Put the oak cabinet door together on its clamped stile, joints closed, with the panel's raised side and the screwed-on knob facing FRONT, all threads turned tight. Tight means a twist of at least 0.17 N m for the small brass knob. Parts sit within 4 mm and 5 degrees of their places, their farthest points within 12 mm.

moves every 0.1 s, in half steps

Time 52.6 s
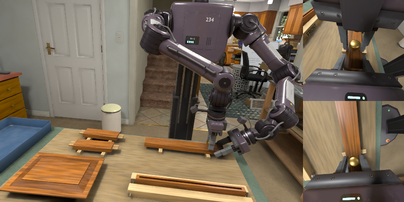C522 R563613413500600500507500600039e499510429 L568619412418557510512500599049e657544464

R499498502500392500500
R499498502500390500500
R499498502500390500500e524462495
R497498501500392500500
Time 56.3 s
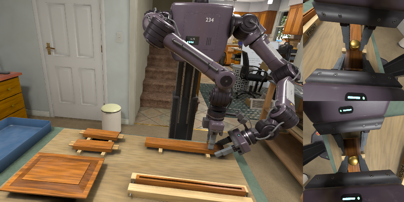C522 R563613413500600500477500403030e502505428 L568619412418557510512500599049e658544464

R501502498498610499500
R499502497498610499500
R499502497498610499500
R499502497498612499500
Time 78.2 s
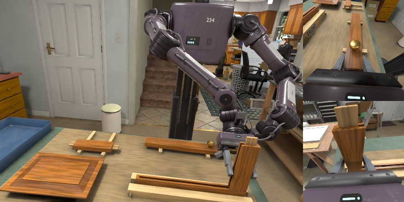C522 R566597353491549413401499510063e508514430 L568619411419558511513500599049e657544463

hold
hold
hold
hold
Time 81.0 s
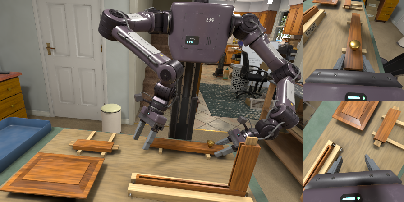C522 R488602395461588473454507589070e460500438 L568619412419558511513500599049e657544463

R401518535506536492500
R403516535508534493500
R405516536508534493500
R405516536506534492500
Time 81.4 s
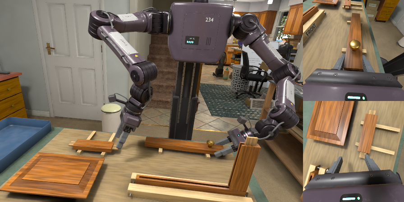C522 R466606402462592488480504598070e447501448 L568619412419558511513500599049e657544463

R405516536505534494500
R414514531505532494500e472500533
R424512527505528494500e480498526
R445508519504520495500
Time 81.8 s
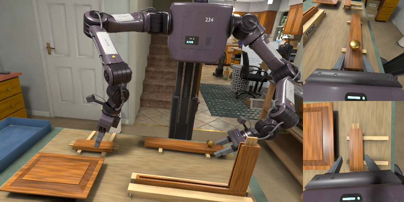C522 R447609408465594501503501600070e439501458 L568619412419558511513500599049e657544463

R467504514503512499500
R488500508
hold
R501498503500500500500
hold
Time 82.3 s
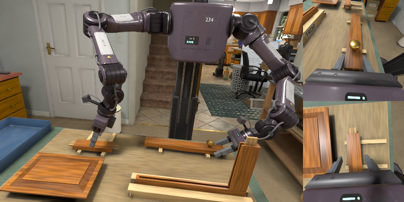C522 R445610410466594503507500600070e437501459 L568619412419558511513500599049e657544463

R499500502
R498508504
R496518505
R491530505
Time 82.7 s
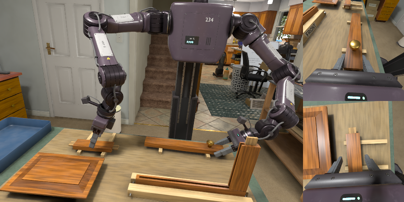C522 R444612410466594503507500600070e438502459 L568619412419558511513500599049e657544463

R488540503498500499460
R489534504498500499460
R494522504500500500460
R497510503
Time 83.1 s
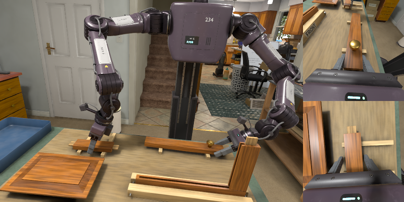C522 R442620410466594503507500600058e439505458 L568619412419558511514500599049e657544463

R501502503500500500460
R501498503498500499490
R501498503500500500490
R501498503500500500490
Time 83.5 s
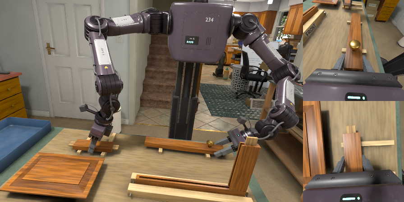C522 R441620411466594503507500600049e439505458 L568619412419558511513500599049e657544463

R502498501
hold
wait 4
R504498502
R504498500
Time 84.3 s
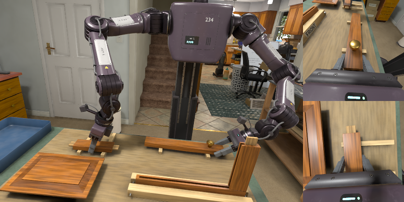C522 R442620410466594502507500600049e439505458 L568619412419558511513500599049e657544463

hold
hold
hold
R501486503498502499500
R502468501495504498500
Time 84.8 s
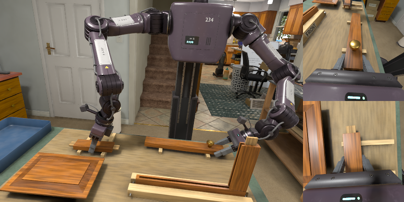C522 R442619410466594502507500600049e438505459 L568619412419558511514500599049e657544463

R504442500492508494500
R510424498488512488500
R519428487483516484500e475468537
R530444478480520482500e483476528
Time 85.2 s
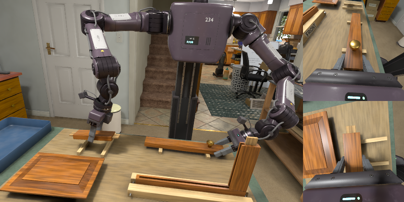C522 R444605409474596496517509598049e432499467 L568619412419558511513500599049e657544463

R536458473478522481500
R538470469476522480500
R539480467476520480500
R540484470478520481500
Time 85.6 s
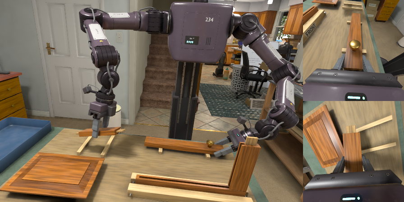C522 R452598401487597481535522591049e429497473 L568619412419558511514500599049e657544463

R541484468476522480500
R539482467476522480500
R539482467476520480500
R539482467476522480500
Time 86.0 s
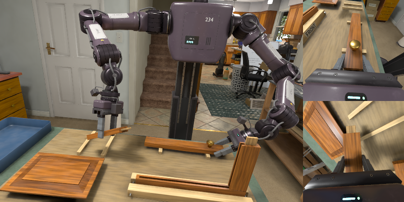C522 R461595394497594466553531579049e428498477 L568619412419558511514500599049e657544463

R541482468476522480500
R538482469478520481500
R538480469476520480500
R536482468476522480500
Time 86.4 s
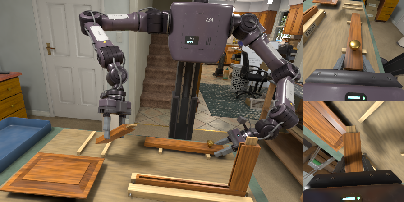C522 R469591386503586449570534562049e428500478 L568619412419558511514500599049e657544463

R538482469476522480500
R538480469476522480500
R536480468476522480500
R536480468476520480500e509508480
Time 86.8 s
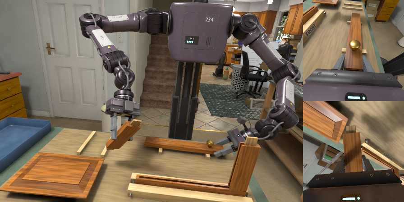C522 R477588378505575434585532543049e428502478 L568619412419558511513500599049e657544463

R536480468476520480500e511510476
R536478468476522480500
R536480473478522481500
R535480472478520481500
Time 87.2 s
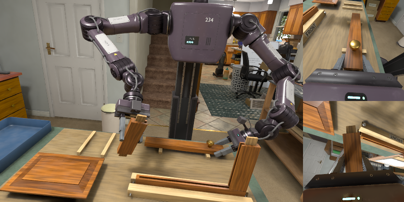C522 R485584371503561421594524522049e430505473 L568619412419558511514500599049e657544463

R534480469476520480500
R534480469476522480500
R532482473476522480500
R529488474476520480500
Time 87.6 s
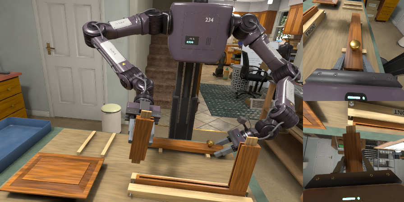C522 R493580363497546411599511503049e435512466 L568619412419558511514500599049e657544463

R522502481481518485500
R514516489485514489500
R506522496488510492500
R501522503492506494500
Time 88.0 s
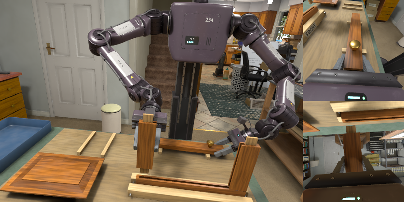C522 R496583360491536407600502491049e442519460 L568619412419558511514500599049e657544463

R498512504
R499502502
hold
hold
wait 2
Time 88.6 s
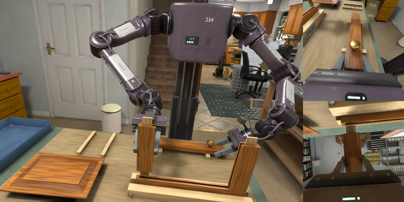C522 R496585360491535407600500490049e443520459 L568619412419558511513500599049e657544463

hold
R498500504498502499500
R498504504
R498508504e509502489
R499510502
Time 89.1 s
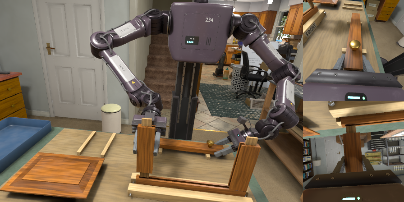C522 R496586360490534406599500489049e443520459 L568619412419558511513500599049e657544463

R497510501
R498514504
R500518504
R501524503
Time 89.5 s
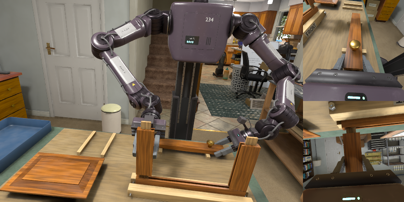C522 R495589360490534406599499489049e445522458 L568619412419558511513500599049e657544463

R499530502501500503500
R500530504
R500530504
R500530504
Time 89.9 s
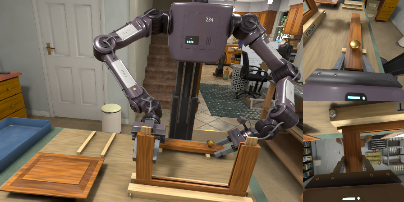C522 R495592360489533406599500489049e447524457 L568619412419558511513500599049e657544463

R501538507
R501544507
R501546507
hold
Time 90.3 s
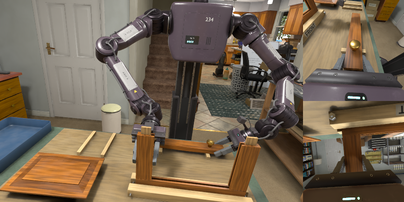C522 R495594360489531406599500488049e448526457 L568619413419558511514500599049e657544463

hold
hold
R502518510509498500517
R502506510e491490500
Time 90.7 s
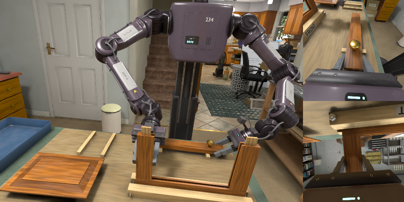C522 R495594360489532406599500488049e448526457 L568619412419558511514500599049e657544463

R502504510
hold
R499494506
R499496506500500500500
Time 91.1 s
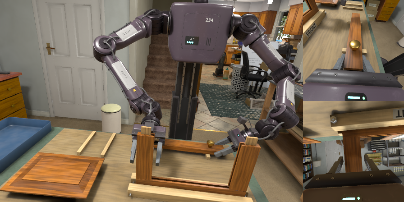C522 R496595361490534407599500489066e447525457 L568619412419558511513500599049e657544463

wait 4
R501498503
hold
hold
hold
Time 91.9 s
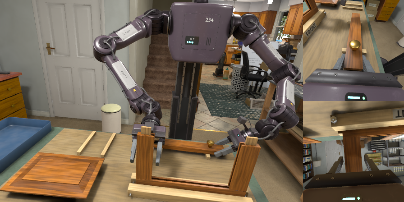C522 R496595361490534407599500489066e447525457 L568619412419558511513500599049e657544463

R500496515
R502490529
R500482553499500502500
R499476570500500504514
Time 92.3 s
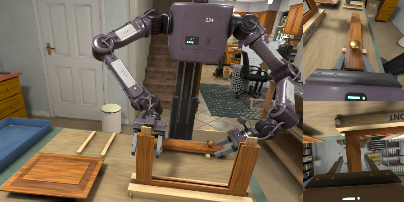C522 R496592369489534407599501489066e445524459 L568619412419558511513500599049e657544463

R480484568503498517500e481482513
R459496552506496531500
R450506533506496536500
R449512521506496536500e485500524
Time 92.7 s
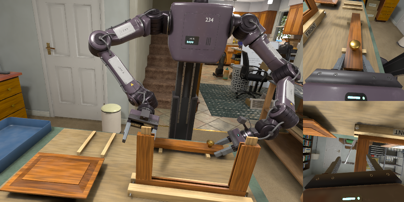C522 R487592379484535408597524493080e440520463 L568619412419558511513500599049e657544463

R446514517506496536500
R446514517506496536500
R447512516508494536500e487498520
R449510516509494535500e488500523
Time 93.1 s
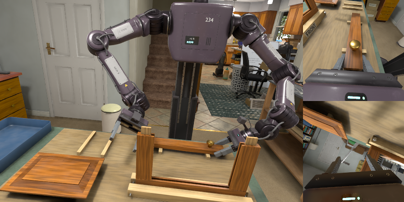C522 R475595382478536409587550499080e437520468 L568619412419558511513500599049e657544463

R448510518507496534500
R448512518506496536500
R448512518506496536500e494506519
R449510516507496534500
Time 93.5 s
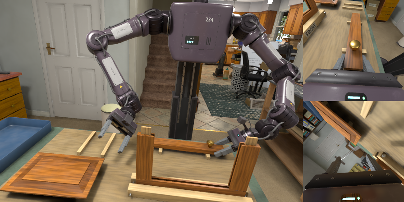C522 R463598386472534410570571505080e435520472 L568619412419558511514500599049e657544463

R448512518509496535500
R449510516508496536500e495506515
R449510516506496536500
R449510516506496536500
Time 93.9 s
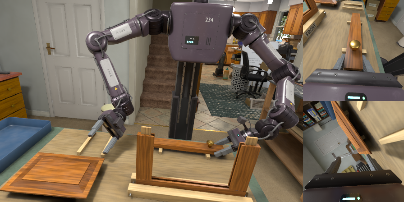C522 R451601389466530411548587511080e434521476 L568619412419558511513500599049e657544463

R449510516506494536500
R449510516507494534500e498508514
R448510518509496535500
R451510517506496536500
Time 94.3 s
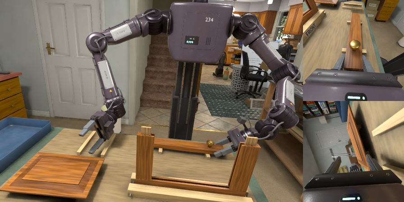C522 R440603393462526411522596518080e433522478 L568619412419558511513500599049e657544463

R454508514505496533500
R461506513505496528500
R473506512504498520500e500508509
R483504508503500512500e500508509
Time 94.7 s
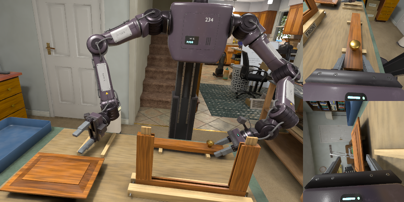C522 R432605395460521411503597522080e434524480 L568619412419558511513500599049e657544463

R491500505501500507500e500504504
hold
hold
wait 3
R504496502
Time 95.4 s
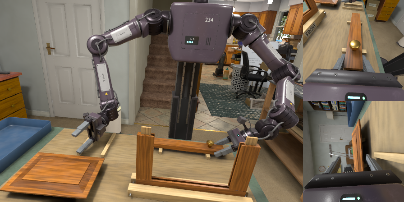C522 R431606395460521411501597522080e434524480 L568619412419558511513500599049e657544463

hold
R502498501
R502498501
hold
R502498501
R497500492
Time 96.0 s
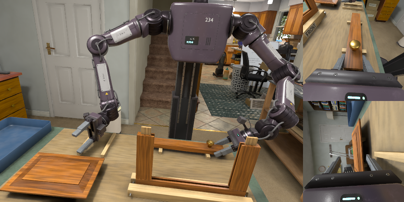C522 R431605395460521411501597522080e434524480 L568619412419558511513500599049e657544463

R493502481
R488504473
R484506467500500500460
R487506470500500500460
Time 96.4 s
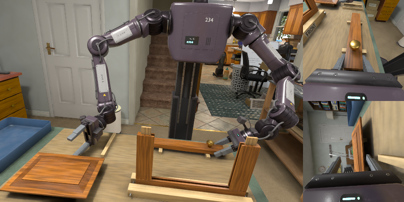C522 R429607389460521411501598522080e435525478 L568619412419558511513500599049e657544463

R490502478500500500460
R496500489
R499498497500500500460
R502496501500500500460
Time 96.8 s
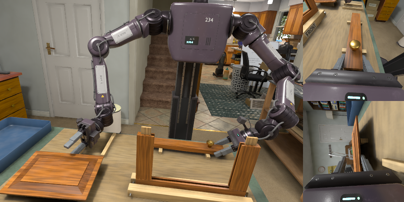C522 R427608385460521411501597522039e436526477 L568619412419558511514500599049e657544463

R501496503500500500461
hold
hold
hold
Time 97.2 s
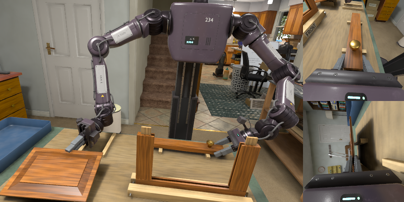C522 R427608386460521411502597523005e435526477 L568619412419558511513500599049e657544463

R501484503 L503486503
R502466501 L505472502
R505438494500496504500 L509446500497500503500
R508416486500490509500 L513424495491500505500
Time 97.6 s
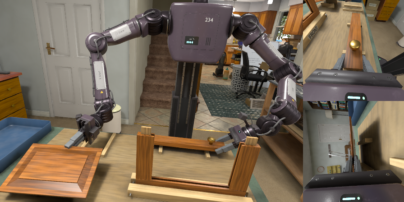C522 R427601385461522411500597524005e432520480 L569613412420559510513501599049e660542465

R512406473502482516500e476446520 L512420488480500506500
R517412462504476521500e481446513 L508428482468500508500
R518416455505474522500 L505440480465500509500
R519418454506472525500 L503452479465500509500
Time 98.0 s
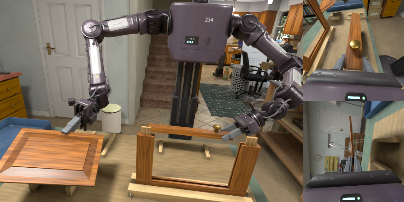C522 R430582377474522406482595527005e427508485 L570597408418557498513522597049e668536470

R518418455505472524500 L501458478464498506500
R517420457505472524500 L503460479464498506500
R517420457505474524500 L502460481464500508500
R518420455505474522500 L502460481464500508500
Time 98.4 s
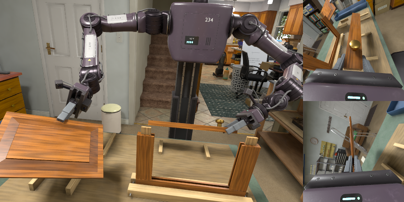C522 R434565366490525404459587526005e425501491 L570589403416551482511548587049e672533475

R520422456505472522500 L503458479466500507500
R519420458505472524500 L503458479466500507500
R516422459505474524500 L502460481464500506500
R518422460505474522500 L503458484464500506500
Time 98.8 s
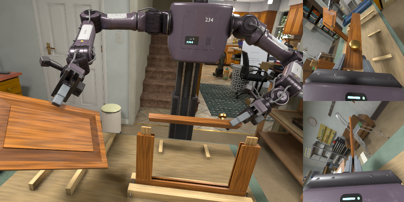C522 R438549356507531405439576520005e424497492 L571580398415542469509570571049e675530478

R523426462505474522500 L503458484465500509500
R524428465503472523500 L502458481464500508500
R527434468503472523500 L502458481464498506500
R528438471504474521500e512476455 L504458482466498507500e497504503
